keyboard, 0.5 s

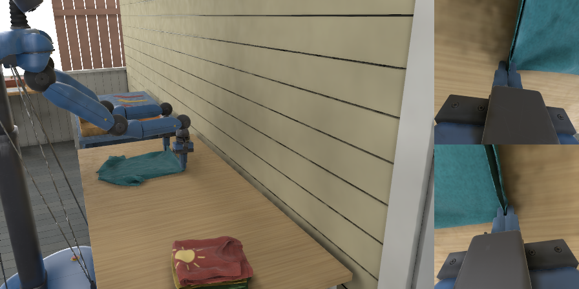R -189 724 1788, -5 100 -2, 91 5 40, 4. L -307 724 2056, -5 100 -2, -91 -6 -40, 5. Base. Camera 753, -1 33 95, 100 3 0

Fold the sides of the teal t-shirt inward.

R> z20 L> z19
